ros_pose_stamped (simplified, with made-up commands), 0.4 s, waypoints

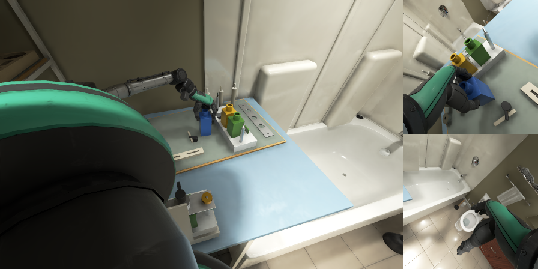R 423 -420 512, 0 0 -100, 100 0 0, 96, tips 15 -12 123, 21 106 124, 4 106 125, -13 107 122, -28 104 102. L 456 513 103, 0 0 -100, -86 51 0, 46, tips 15 -16 124, 24 -77 125, 7 -77 125, -10 -41 59, -21 -39 53. Base. Head 50 42. Camera 68 64 557, 46 57 -69, 76 -65 -2
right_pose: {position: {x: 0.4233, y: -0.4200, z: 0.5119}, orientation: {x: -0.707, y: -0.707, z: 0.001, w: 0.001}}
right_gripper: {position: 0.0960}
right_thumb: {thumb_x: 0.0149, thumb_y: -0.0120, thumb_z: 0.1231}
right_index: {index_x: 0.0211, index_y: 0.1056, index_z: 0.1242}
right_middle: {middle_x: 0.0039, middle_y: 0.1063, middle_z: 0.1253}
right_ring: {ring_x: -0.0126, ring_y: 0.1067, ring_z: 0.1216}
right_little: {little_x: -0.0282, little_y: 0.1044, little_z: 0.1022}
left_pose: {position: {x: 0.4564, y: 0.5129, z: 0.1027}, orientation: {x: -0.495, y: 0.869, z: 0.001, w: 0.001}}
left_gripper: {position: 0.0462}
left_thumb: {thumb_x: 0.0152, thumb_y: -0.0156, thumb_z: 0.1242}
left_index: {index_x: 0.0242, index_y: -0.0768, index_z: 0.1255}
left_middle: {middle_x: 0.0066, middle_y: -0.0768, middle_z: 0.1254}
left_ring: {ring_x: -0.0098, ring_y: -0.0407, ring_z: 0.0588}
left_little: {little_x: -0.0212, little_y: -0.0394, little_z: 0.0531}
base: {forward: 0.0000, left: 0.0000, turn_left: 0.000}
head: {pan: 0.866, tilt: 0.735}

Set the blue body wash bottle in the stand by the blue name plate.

right_pose: {position: {x: 0.4232, y: -0.4206, z: 0.5122}, orientation: {x: -0.707, y: -0.707, z: 0.000, w: 0.000}}
left_pose: {position: {x: 0.4714, y: 0.5379, z: 0.1482}, orientation: {x: -0.489, y: 0.873, z: 0.001, w: 0.000}}
left_gripper: {position: 0.0320}
left_thumb: {thumb_x: 0.0162, thumb_y: -0.0327, thumb_z: 0.1212}
left_index: {index_x: 0.0234, index_y: -0.0677, index_z: 0.1243}
left_middle: {middle_x: 0.0062, middle_y: -0.0676, middle_z: 0.1233}
left_ring: {ring_x: -0.0099, ring_y: -0.0422, ring_z: 0.0559}
left_little: {little_x: -0.0210, little_y: -0.0400, little_z: 0.0525}
base: {forward: 0.0001, left: 0.0001, turn_left: -0.001}
head: {pan: 0.864, tilt: 0.733}
